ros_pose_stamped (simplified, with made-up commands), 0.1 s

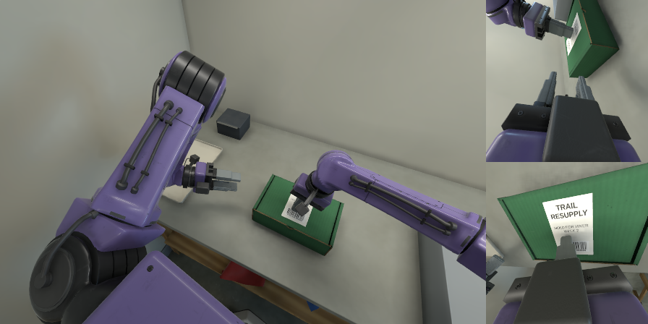R 473 92 95, -2 24 -97, 10 -97 -24, 0. L 419 282 132, 57 -78 -24, -15 19 -97, 40. Base. Head 34 49. Camera 116 45 662, 55 37 -75, 56 -83 0
right_pose: {position: {x: 0.4734, y: 0.0919, z: 0.0947}, orientation: {x: -0.991, y: -0.049, z: 0.006, w: 0.121}}
right_gripper: {position: 0.0000}
left_pose: {position: {x: 0.4192, y: 0.2816, z: 0.1322}, orientation: {x: -0.247, y: 0.748, z: -0.585, w: 0.190}}
left_gripper: {position: 0.0402}
base: {forward: 0.0000, left: 0.0000, turn_left: 0.000}
head: {pan: 0.597, tilt: 0.849}

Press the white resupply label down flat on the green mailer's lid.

right_pose: {position: {x: 0.4506, y: 0.0884, z: 0.0906}, orientation: {x: -0.991, y: -0.050, z: 0.006, w: 0.121}}
left_pose: {position: {x: 0.4186, y: 0.2823, z: 0.1330}, orientation: {x: -0.246, y: 0.749, z: -0.585, w: 0.190}}
head: {pan: 0.595, tilt: 0.849}
